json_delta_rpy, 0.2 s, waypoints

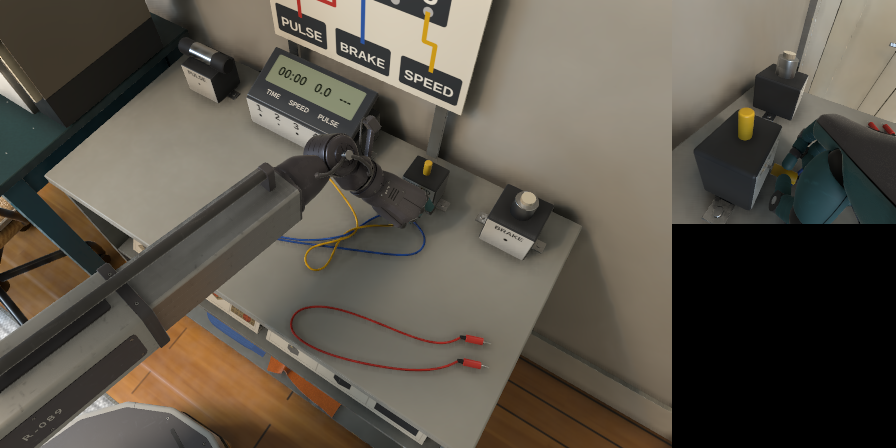R 875 46 30, 40 13 -91, 32 -95 0, 0, tips 16 37 104, 19 56 103, 7 32 71, -8 29 64, -17 31 57. Base. Camera 472 -284 827, 29 42 -86, 79 -61 -3

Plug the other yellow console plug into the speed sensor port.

{"arm": {"position": {"x": 6.3, "y": 2.4, "z": 0.7}, "rotation": {"roll": 0.0, "pitch": 0.0, "yaw": 0.1}, "thumb": {"thumb_x": 3.3, "thumb_y": 20.3, "thumb_z": -15.5}, "index": {"index_x": 3.8, "index_y": -18.5, "index_z": -14.9}, "middle": {"middle_x": 0.0, "middle_y": 0.0, "middle_z": -1.1}, "ring": {"ring_x": -0.3, "ring_y": 0.2, "ring_z": -1.0}, "little": {"little_x": 1.0, "little_y": 0.0, "little_z": 0.5}}}
